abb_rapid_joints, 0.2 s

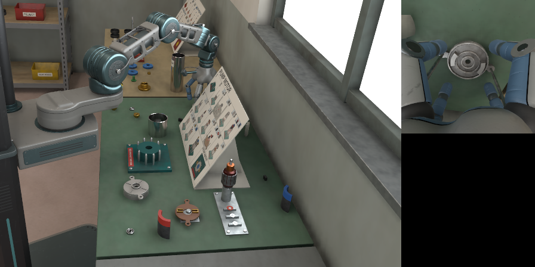R joints -1 -13 64 55 0 61 -19, 727 130 44, -1 0 -100, 84 55 -1, 99, tips 0 -59 158, 59 0 158, 0 59 158, -59 0 158. Torso joints 581. Base. Camera -350 -1308 919, 52 69 -50, 82 -56 8
MoveAbsJ [-1.4,-12.8,64.0,55.4,0.2,61.0,-19.3], vmax, fine, tool0;
g_MoveTo 99.1;
Set_thumb [0.0,-59.0,157.6];
Set_index [59.0,0.0,157.7];
Set_middle [0.0,59.0,157.7];
Set_ring [-59.0,0.0,157.7];
Set_torso [580.7];
Set_base [0.0,0.0,0.0];

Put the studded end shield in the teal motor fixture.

MoveAbsJ [-1.5,-12.6,66.7,55.0,0.2,58.3,-19.4], vmax, fine, tool0;
g_MoveTo 99.3;
Set_thumb [0.0,-59.2,157.6];
Set_index [59.4,0.0,157.7];
Set_middle [0.0,59.4,157.7];
Set_ring [-59.4,0.0,157.7];
Set_base [0.2,0.0,0.0];
